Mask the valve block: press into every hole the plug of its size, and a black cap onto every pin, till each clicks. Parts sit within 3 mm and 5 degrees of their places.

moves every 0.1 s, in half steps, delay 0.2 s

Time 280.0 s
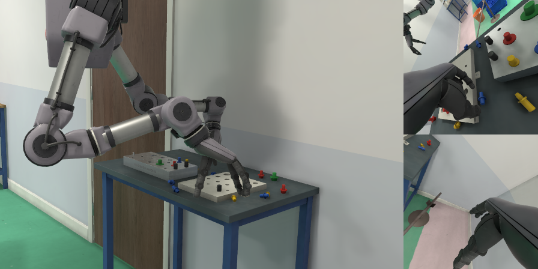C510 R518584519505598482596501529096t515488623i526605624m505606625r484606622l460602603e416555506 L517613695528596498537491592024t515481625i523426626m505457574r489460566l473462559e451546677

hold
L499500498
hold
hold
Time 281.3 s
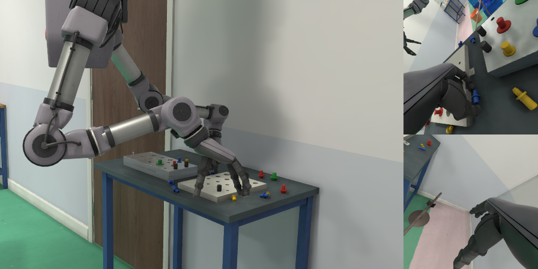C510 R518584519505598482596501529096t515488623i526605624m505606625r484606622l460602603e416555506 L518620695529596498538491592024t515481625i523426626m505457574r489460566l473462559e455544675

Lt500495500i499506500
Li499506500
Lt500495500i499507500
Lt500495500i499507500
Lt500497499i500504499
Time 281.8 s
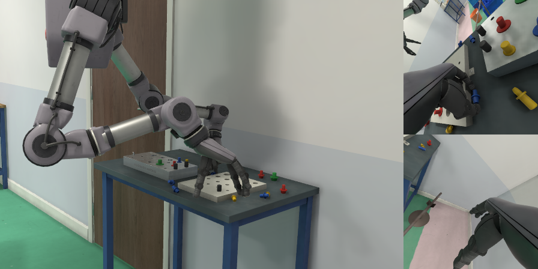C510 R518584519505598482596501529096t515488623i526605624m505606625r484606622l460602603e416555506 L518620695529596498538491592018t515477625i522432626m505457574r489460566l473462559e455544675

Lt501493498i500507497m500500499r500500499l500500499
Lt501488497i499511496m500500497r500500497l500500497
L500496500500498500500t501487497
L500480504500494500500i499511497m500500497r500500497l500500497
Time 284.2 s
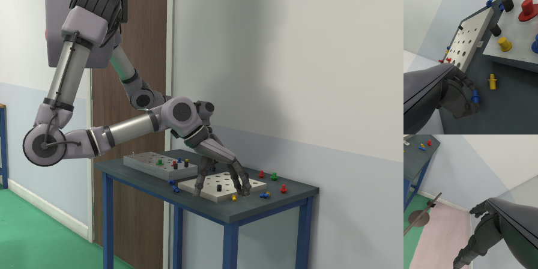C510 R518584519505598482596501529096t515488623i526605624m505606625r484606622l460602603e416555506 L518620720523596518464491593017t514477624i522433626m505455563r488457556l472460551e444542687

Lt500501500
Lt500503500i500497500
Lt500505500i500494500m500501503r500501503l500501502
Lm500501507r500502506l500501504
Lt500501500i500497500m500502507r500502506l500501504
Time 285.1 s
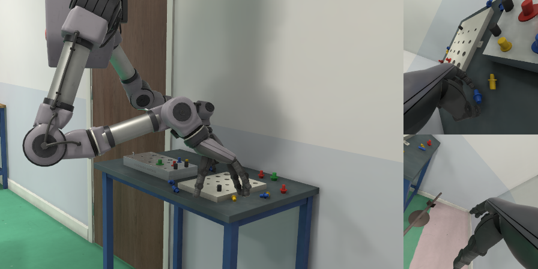C510 R518584519505598482596501529096t515488623i526605624m505606625r484606622l460602603e416555506 L518620720523596518464491593025t515481624i523426626m505457571r489460564l473462556e444542687

hold
L498482501501494497500t500497500i500504500m500500501
L498466501500486496500t500495500i500505500
L497470499500468488500i500505500
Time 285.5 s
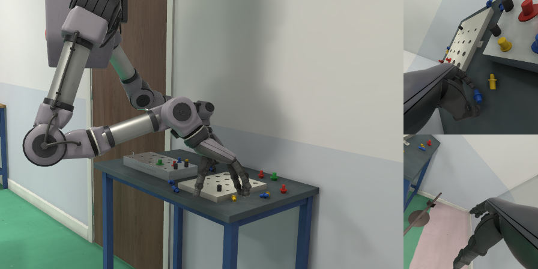C510 R518584519505598482596501529096t515488623i526605624m505606625r484606622l460602603e416555506 L519618720523596518463491592024t515481624i523427626m505456574r489460566l473462559e443543687

L500484496498452482500t500496500i500505500
L497494492499442477500t500497500
L498498494503438475500t500497500
L498498494505438475500t500495499i499507498m500500499
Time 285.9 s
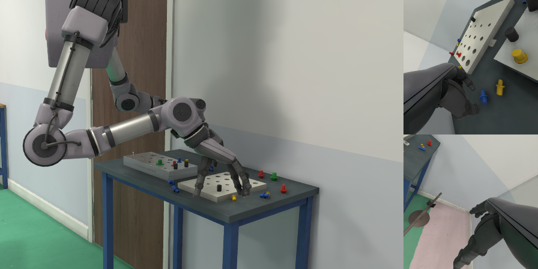C510 R518584519505598482596501529096t515488623i526605624m505606625r484606622l460602603e416555506 L518614720526593526436497577015t515475624i522433626m505456574r489460566l473462559e426547687

L500498493508438476500t499500500i500501500m500500499
L502500492512440478500t500500501i500499500m500500501
L502500492515440479500t500501501m500500501
L503498493517446482500
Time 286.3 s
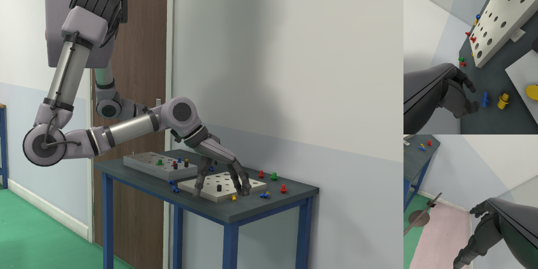C510 R518584519505598482596501529096t515488623i526605624m505606625r484606622l460602603e416555506 L518613719526587542410506543012t515474624i522436625m505456574r489460566l473462559e414554676

L503498493517450486500
L503500493517454489500
L505500492517456489500
L506502491516456492500
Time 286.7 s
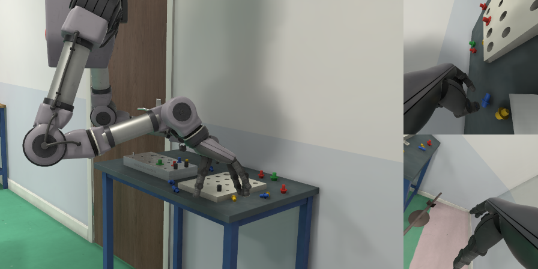C510 R518584519505598482596501529096t515488623i526605624m505606625r484606622l460602603e416555506 L518613719516580558401513509013t515474625i522435625m505456575r489460566l473462559e415559662

L507502493519454493500
L507500496520452494500
L505504497518454495500
L505514497514466496500
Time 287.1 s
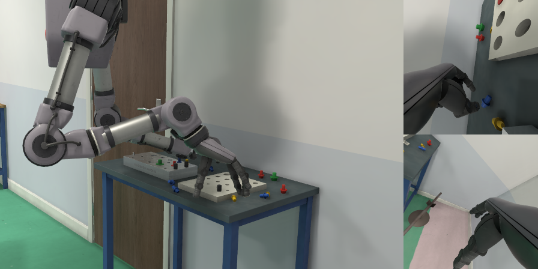C510 R518584519505598482596501529096t515488623i526605624m505606625r484606622l460602603e416555506 L518613718499572570404519478013t515474625i522435625m505456575r489460566l473462559e422561654

L503518498508480497500
hold
L500504500
hold
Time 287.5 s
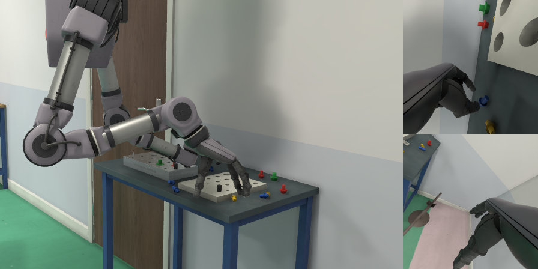C510 R518584519505598482596501529096t515488623i526605624m505606625r484606622l460602603e416555506 L518615718488567573410523464013t515474625i522435625m505456575r489460566l473462559e429560652

hold
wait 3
L498500501500490500500
L497504499500482500500
L497510499500476500500
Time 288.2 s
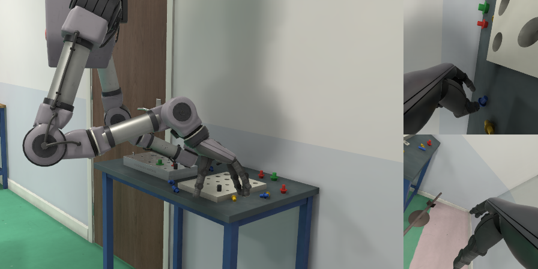C510 R517584519505598482596501529096t515488623i526605624m505606625r484606622l460602603e416555506 L518615718486567573411523462013t515474625i522435625m505456575r489460566l473462559e430560651

L497516499501476502500
L498524501501484502500
L500526500
L498520501
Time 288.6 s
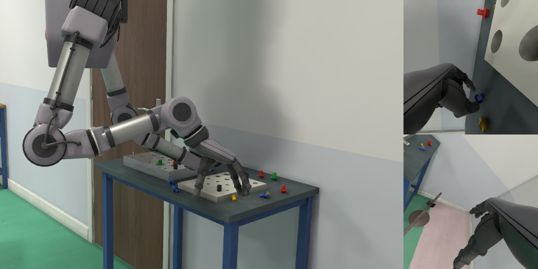C510 R518584519505598482596501529096t515488623i526605624m505606625r484606622l460602603e416555506 L517618718475567570417523449013t515474625i522435625m505456575r489460566l473462559e437559650

hold
Lt501500500
hold
Lt502497500i500501500
Lt502494500i500504500
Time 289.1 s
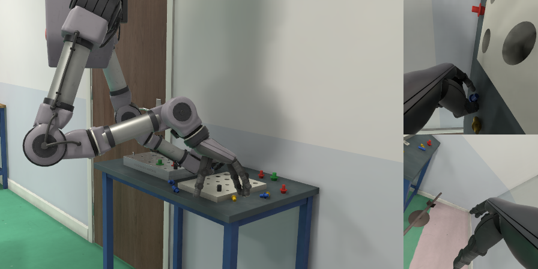C510 R518584519505598482596501529096t515488623i526605624m505606625r484606622l460602603e416555506 L517621718475567570417523449012t514473624i522435625m505456575r489460566l473462559e439558651

hold
Lt501494500i500504500
Lt501495500i500504500
Lt501495500i500504500
Lt501495500i500504500
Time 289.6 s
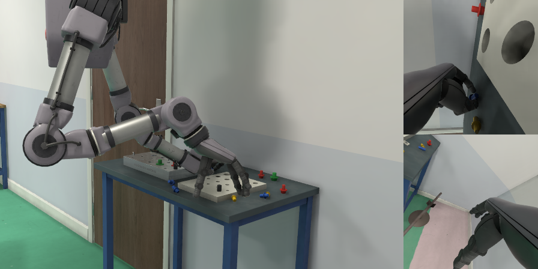C510 R518584519505598482596501529096t515488623i526605624m505606625r484606622l460602603e416555506 L517621718475567570417523449004t514467625i522439625m505456575r489460566l473462559e439559651

Lt500499500i500501500
Lt501495498i500505498m500500499r500500499
Lt501491496i499510496m500500497r500500497l500500497
L498496501499500498500t501494498i500506498
